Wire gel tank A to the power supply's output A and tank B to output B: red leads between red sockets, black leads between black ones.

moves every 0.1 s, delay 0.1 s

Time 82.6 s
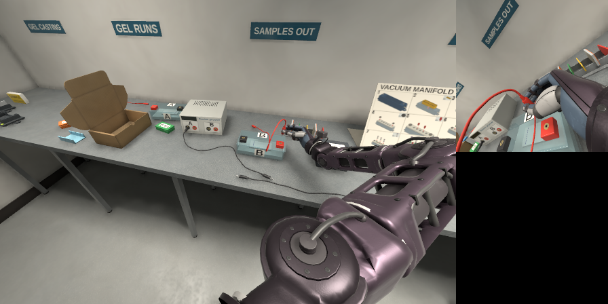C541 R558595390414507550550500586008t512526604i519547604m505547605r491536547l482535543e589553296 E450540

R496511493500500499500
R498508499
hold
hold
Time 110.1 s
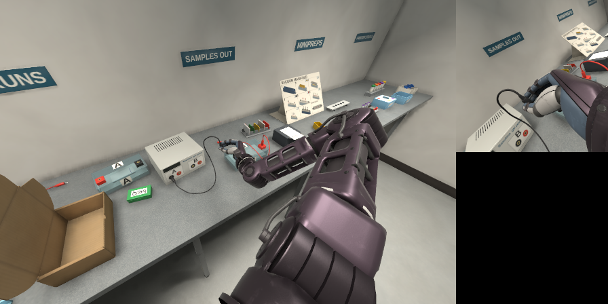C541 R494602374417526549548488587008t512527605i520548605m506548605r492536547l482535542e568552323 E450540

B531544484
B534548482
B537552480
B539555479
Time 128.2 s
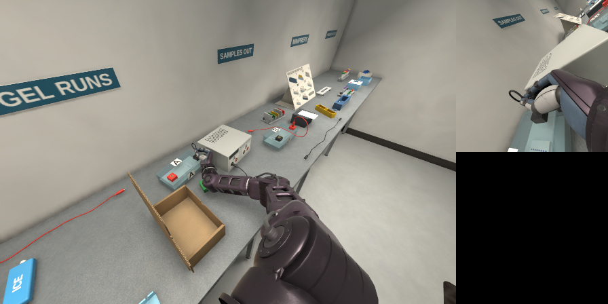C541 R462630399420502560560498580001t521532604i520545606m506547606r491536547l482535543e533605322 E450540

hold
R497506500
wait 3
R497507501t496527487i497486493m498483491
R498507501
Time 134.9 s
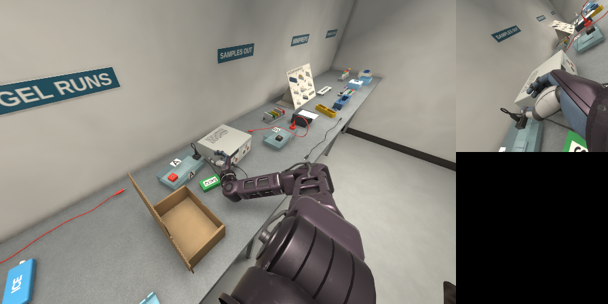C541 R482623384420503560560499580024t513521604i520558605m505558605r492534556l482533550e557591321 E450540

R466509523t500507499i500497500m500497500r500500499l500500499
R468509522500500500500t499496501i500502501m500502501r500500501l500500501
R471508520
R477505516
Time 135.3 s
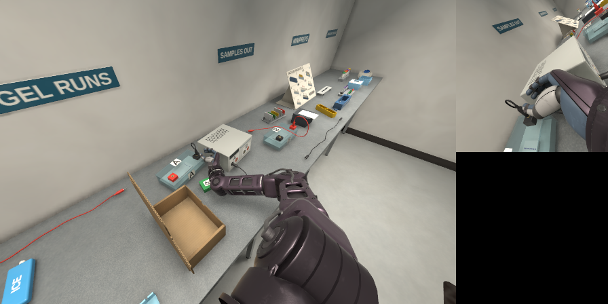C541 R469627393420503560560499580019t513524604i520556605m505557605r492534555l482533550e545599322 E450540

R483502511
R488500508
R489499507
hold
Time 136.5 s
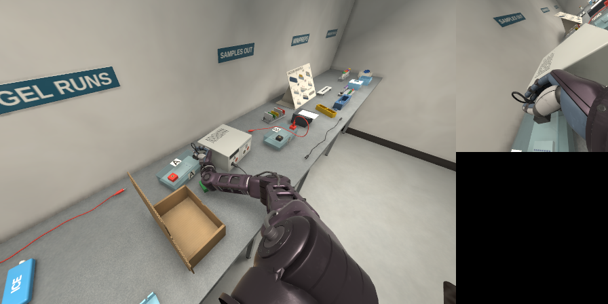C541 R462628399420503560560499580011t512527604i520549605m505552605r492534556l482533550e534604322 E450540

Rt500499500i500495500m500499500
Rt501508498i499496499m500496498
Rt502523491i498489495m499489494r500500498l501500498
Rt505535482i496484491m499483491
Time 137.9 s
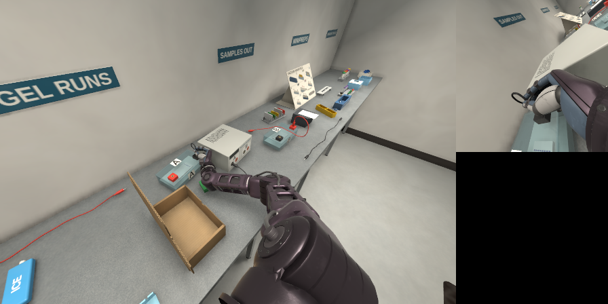C541 R462628399420503560560499580002t515531604i520544605m505547605r492534550l482534544e534604322 E450540

hold
R500501499
R500502499
R500504499t503535479i494482491r499501499
R500505500
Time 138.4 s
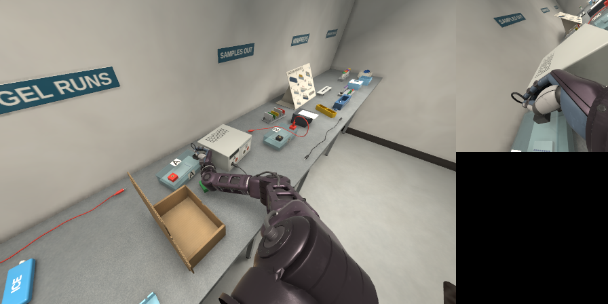C541 R462628399420503560560499580002t515531604i521544605m506547605r492535547l482535543e534604322 E450540

R499506500
R499506500
R499507500
R499507500
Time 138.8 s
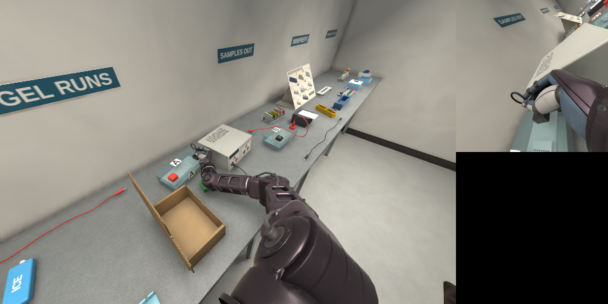C541 R462629400420502560560499580002t516531604i521544605m506547605r491535547l482535543e533604322 E450540

R499508500
R498509500
R499509500
R499509500
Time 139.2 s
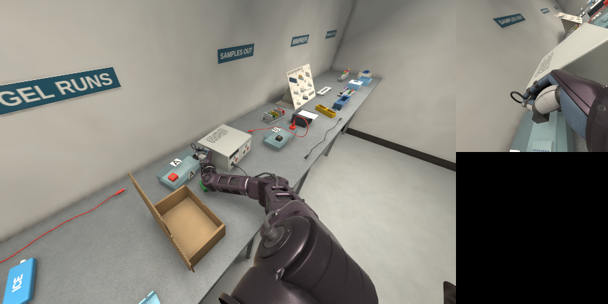C541 R462629400420502560560498580002t517531604i521545606m506547605r491535547l482535543e532605323 E450540

R499509500
hold
R498509499
hold
R497509500
hold
R498509501
hold
R499509500
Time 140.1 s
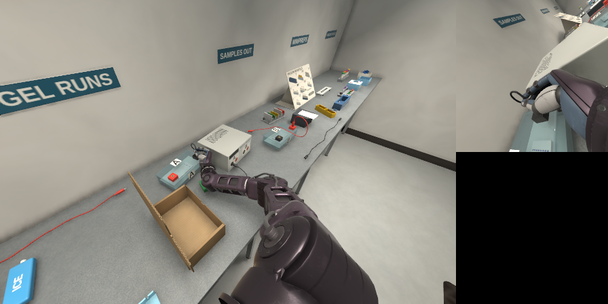C541 R461629400420501560560498580002t518531604i522545606m506547605r491535547l482535543e532605323 E450540

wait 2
Rt500537477i493480489m498480488r500501500
R499509501t501538476i493479489
R499510500
hold
R498511499i494478488m498479487
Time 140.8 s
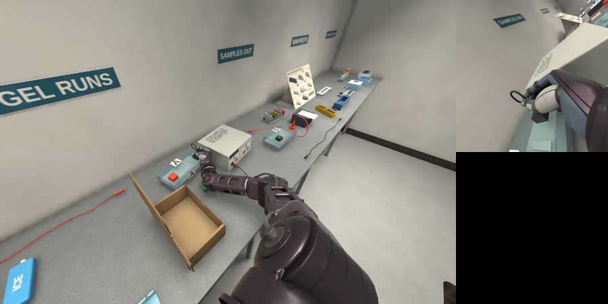C541 R462630400420501560560498580002t519532604i520545606m505547605r491536547l482535543e532605323 E450540

R497511500
hold
R496510501
R497510501
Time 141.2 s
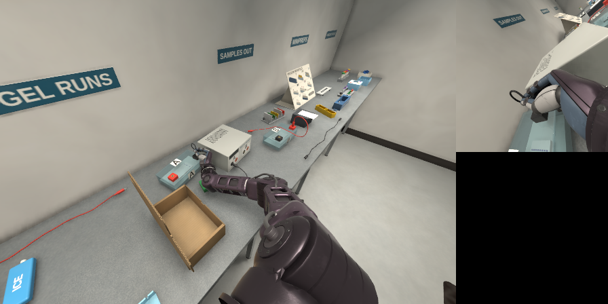C541 R461630400420501560560498580001t520532604i520545606m506548606r491536547l482535543e531605323 E450540

hold
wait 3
R498502500
R498496500t500537478i494478489e505493504
R497496500t499527486i496486493m498486492r500500501l500500501
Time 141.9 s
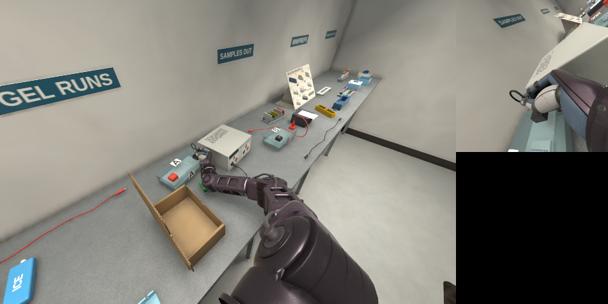C541 R461630400420501560560498580001t521532604i520545606m506547606r491536547l482535543e532605323 E450540

R497497500t495505497i499502498m499501497r500500503l501497503
Rt494488501i501513500m499511500r500498507l501498506
Rt495487500i502513500m499512500r500499504l500499503
Rt495486500i502512500m499511501l500500502
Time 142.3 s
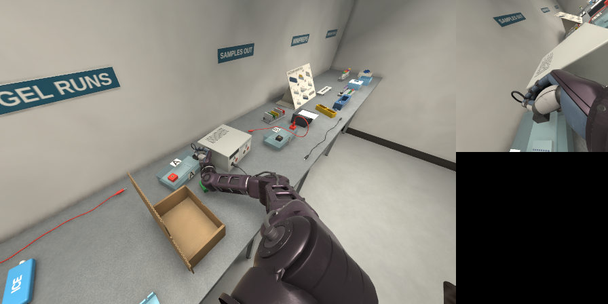C541 R461629399420503560560499580007t516530604i518549605m506551604r491535551l482533546e533604322 E450540

Rt498494500i501505500m500504500r500500502l500500501
Rt500499500i501501500
Rm500499500l500500501
R500499499m500499500l501500501
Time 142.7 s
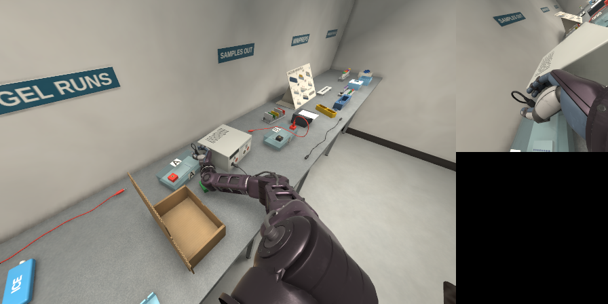C541 R461629399420503560560499580030t512518604i520560605m505561605r491535554l482533548e533604322 E450540

Rr500499501
hold
R501499498
R510499492
R520497484
R533493475
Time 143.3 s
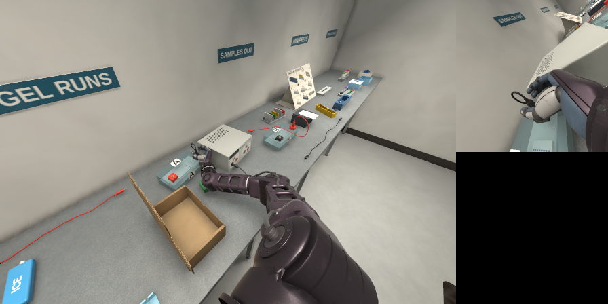C541 R462629399420503560560499580028t513519604i520559605m505560605r491534555l482533550e535603322 E450540

R540487469
R545484466
R542484467
R527489478
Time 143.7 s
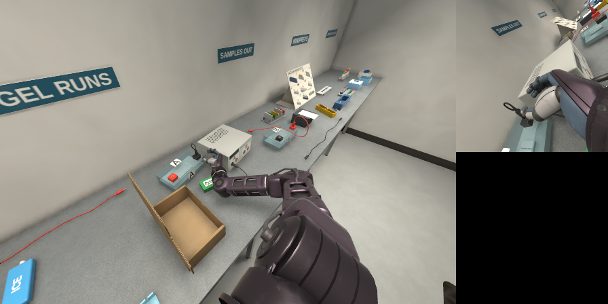C541 R476625388420503560560499580028t513519604i520559605m505560605r491534555l482533550e551597321 E450540

R512495489
R501499498
hold
hold
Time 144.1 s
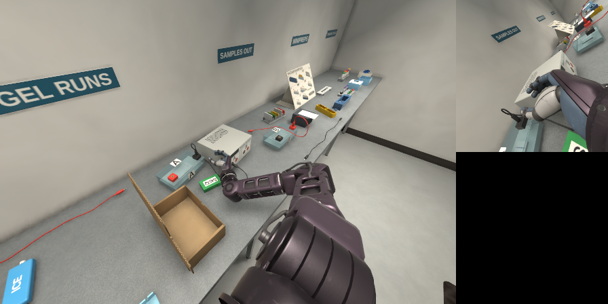C541 R483623383420503560560499580028t513519604i520559605m505560605r491534555l482533550e558591321 E450540

hold
R500479499t500499500i500501500m500501500e504483506
R500459499
R499445499
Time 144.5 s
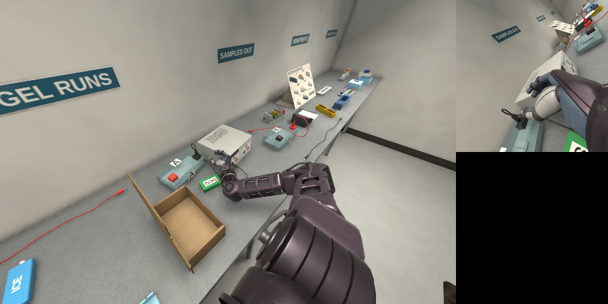C541 R483623383420503560560499580028t513519604i520560605m505560605r491534555l482533550e558589321 E450540

R499445499
R499444499
R499447499
R499463499
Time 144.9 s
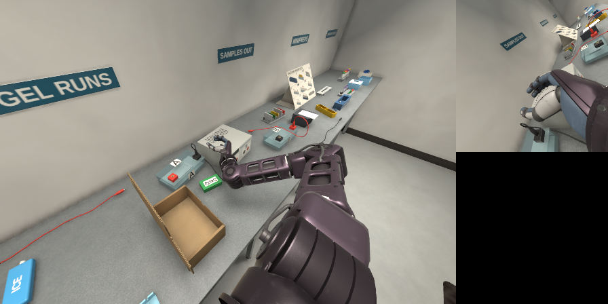C541 R483601383420503560560499580030t513518604i520560605m505561605r491534555l482533550e562575324 E450540

hold
hold
hold
hold
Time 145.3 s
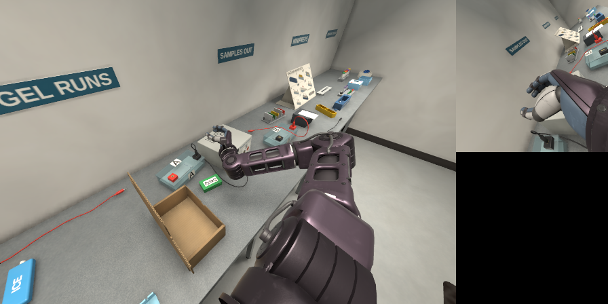C541 R483591383420503560560499580030t513518604i520560605m505561605r491534555l482533550e563569325 E450540

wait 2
R498500499
hold
R499500499
hold
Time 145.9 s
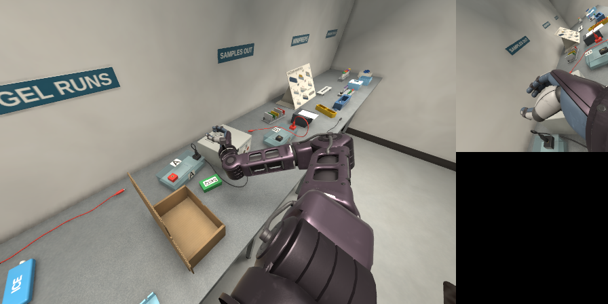C541 R483592383420503560560499580030t513518604i520560605m505561605r491534555l482533550e563569324 E450540

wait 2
R498498499501499500500
R495495499502498500500
R490490498505496499500
R485485498508493498500
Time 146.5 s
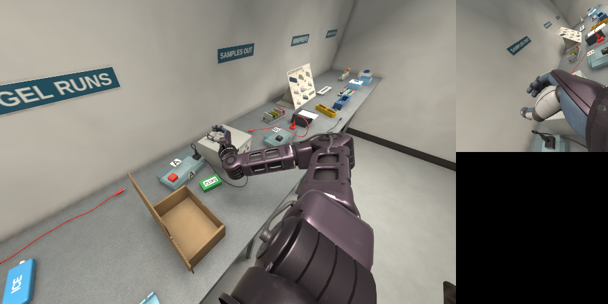C541 R482591383419502559559498581030t513518604i520560605m505561605r491534555l482533550e563569325 E450540

R480479497512491497500
R476474495516490496500
R473469493519489495500
R472465490523488493500e495510501
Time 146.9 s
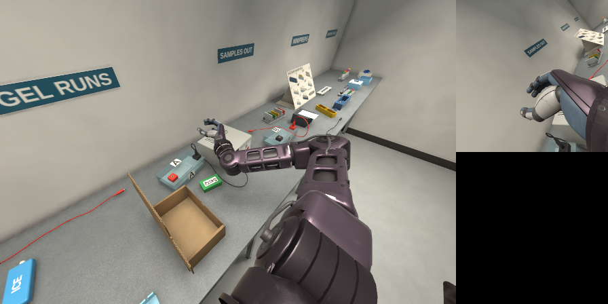C541 R475583381413497549549482585030t513518604i520560605m505561605r491534555l482533550e562571325 E450540

R471462488527488491500e497511500
R471462485530488489500e495513500
R473463483534490486500e494513500
R474465483537493483500e491514501
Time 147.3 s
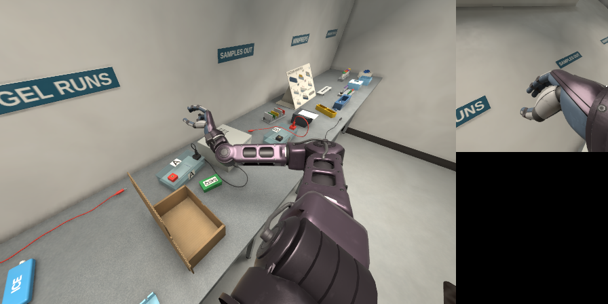C541 R464569377406494533531448579030t513518604i520560605m505561605r491534555l482533550e560575325 E450540

R476469484541498481500e491515501
R479473487543502479500e489515501
R483479493544507477500e489516500
R487486501544512474500e488517500
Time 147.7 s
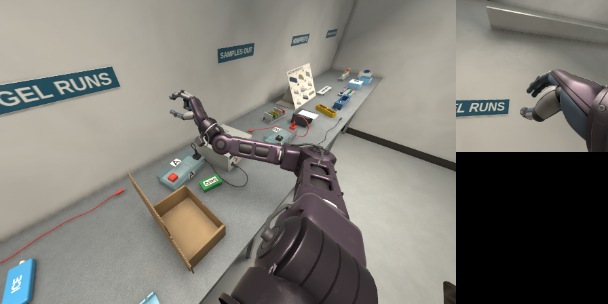C541 R455558371405502530511409541030t513518604i520560605m505561605r491534555l482533550e556581326 E450540

R491492511545518471500e487517500
R497497523543524469500e487517499
R506500536541530467500e486516499
R516503548537535466500
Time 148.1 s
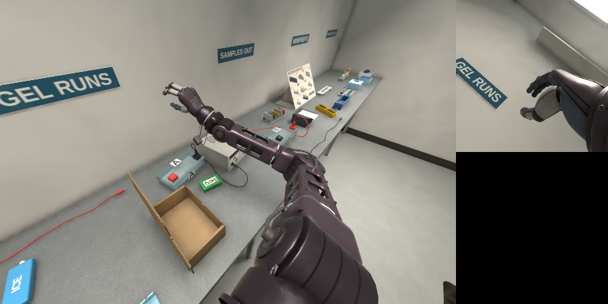C541 R453555378419513557476404487030t513518604i520560605m505561605r491534555l482533550e551587326 E450540

R529502558532540466500e483517499
R544494565523544471500e476519499
R563478568508547484500e464521500
R582463564490546506500e446518504
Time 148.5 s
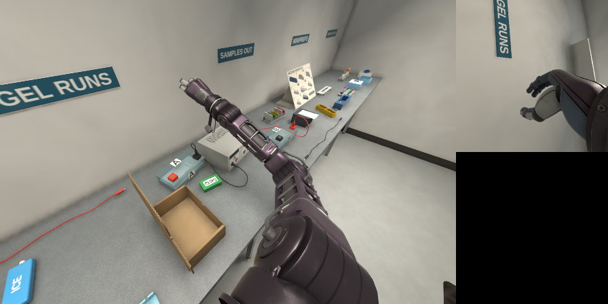C541 R467555402464509593431430481030t513518604i520560605m505561605r491534555l482533550e545593325 E450540

R595466554474542530500e430512506
R592485540463536549500
R572506523459525562500
R542516510463515567500e419476503
